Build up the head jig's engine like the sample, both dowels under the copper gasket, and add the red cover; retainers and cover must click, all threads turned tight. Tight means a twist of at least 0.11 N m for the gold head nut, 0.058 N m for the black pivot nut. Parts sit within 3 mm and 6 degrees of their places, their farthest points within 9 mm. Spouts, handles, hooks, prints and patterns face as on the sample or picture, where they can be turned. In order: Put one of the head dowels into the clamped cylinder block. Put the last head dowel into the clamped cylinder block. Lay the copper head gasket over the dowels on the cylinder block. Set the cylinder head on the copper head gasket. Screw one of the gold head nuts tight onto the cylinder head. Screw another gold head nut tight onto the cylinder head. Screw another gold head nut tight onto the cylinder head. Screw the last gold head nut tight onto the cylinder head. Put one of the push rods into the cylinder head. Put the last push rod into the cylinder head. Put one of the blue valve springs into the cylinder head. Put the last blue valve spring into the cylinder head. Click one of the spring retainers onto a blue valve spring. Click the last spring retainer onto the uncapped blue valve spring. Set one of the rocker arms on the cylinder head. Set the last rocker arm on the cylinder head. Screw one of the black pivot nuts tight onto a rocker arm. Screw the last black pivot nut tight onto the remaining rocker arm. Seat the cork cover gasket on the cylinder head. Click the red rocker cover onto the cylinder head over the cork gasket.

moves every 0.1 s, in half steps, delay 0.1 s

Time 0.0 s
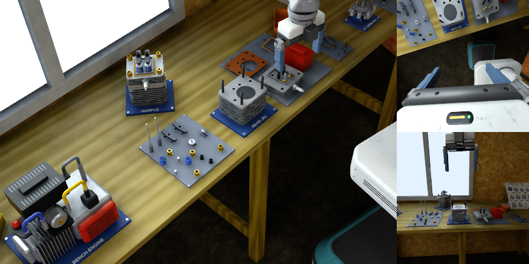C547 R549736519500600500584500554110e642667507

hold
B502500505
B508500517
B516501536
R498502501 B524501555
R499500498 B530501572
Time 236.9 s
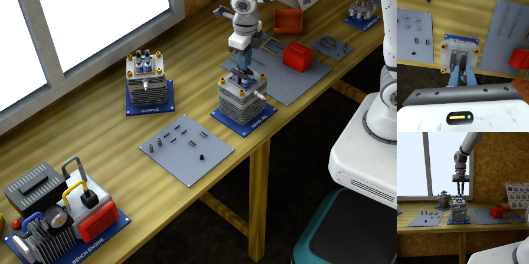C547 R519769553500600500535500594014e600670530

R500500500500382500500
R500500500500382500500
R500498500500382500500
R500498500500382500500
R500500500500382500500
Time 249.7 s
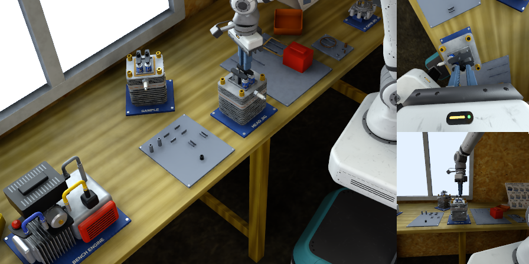C547 R518769553500600499436501577014e600670530

R500500500502434501500
R502500499500476500500
R500500500
hold
hold
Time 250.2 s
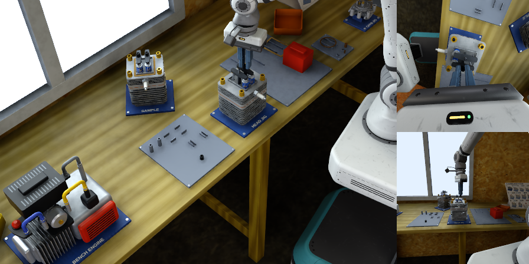C547 R518769553500600500411500546009e600670530

hold
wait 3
R500500500500544500500
R500500500500590500500
R500500500500608500500
R502500501500608500500
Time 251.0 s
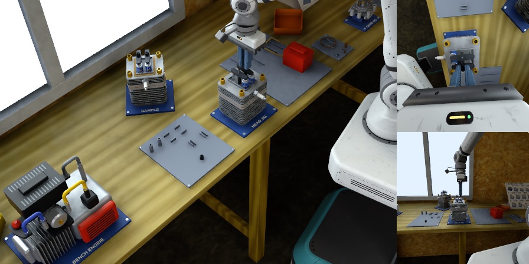C547 R518769553500600500446500584009e600670530

R502500501500608500500
R502502501500608500500
R502500499500608500500
R502500499498610499500
R501500498498610499500
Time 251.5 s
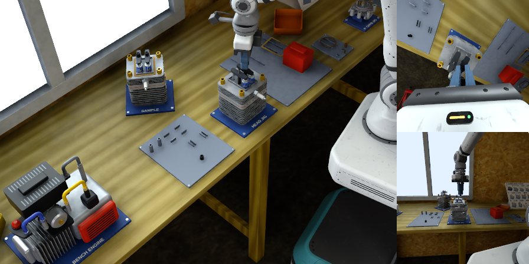C547 R518769553500600500542500591009e600670530

R501500498500608500500
R501500498500608500500
R501502498500610500500
R501500498498610499500
R501500498498608499500
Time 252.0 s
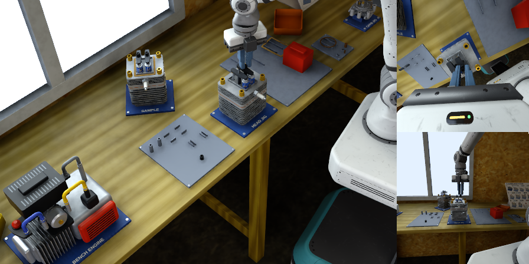C547 R518769553501600500599499512009e600670530

R499500498500608500500
R499500498500602500500
R499500498499566502500
hold
hold
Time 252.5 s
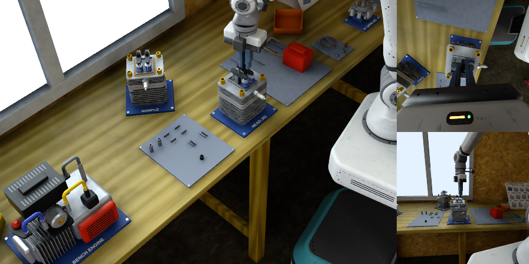C547 R518769553500600500585500447010e600670530

hold
R500500500500500500510
R500500500500500500505
hold
hold
hold
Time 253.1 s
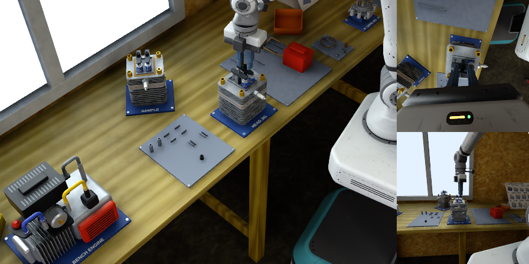C547 R518769553500600500585500447015e600670530

hold
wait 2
R501488498500500500504
R496478493500496500500
R479474473500476500500
R461480449500452500500
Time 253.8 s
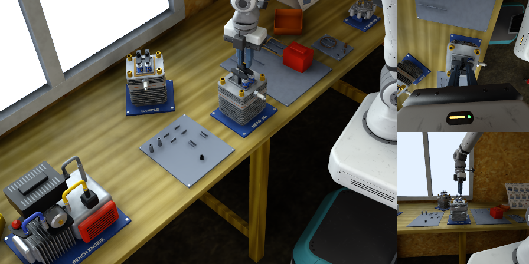C547 R517765550500600500588500453019e601670530

R448500430500428500500
R444522423500412500500
R446544423500406500500
R448558428500404500500
R451564433500402500500
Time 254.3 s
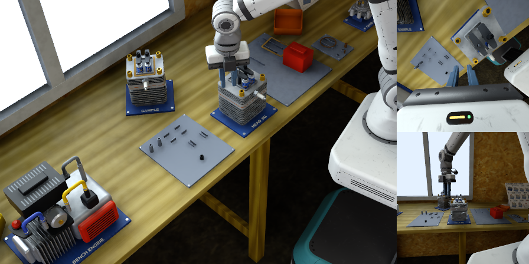C547 R503773531501600500596499529019e587674526

R452568436499404502500
R452570436498404501500
R454570436498404499500
R454570436500402500500
R456570439499404502500
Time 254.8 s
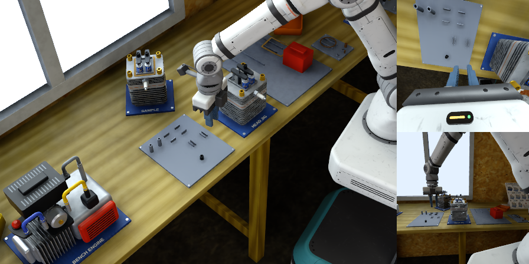C547 R490792513501600500536499593019e569684519

R463568447499416502500
R470566460500434500500
R483552478500460500500
R494534492499484502500
R501514498
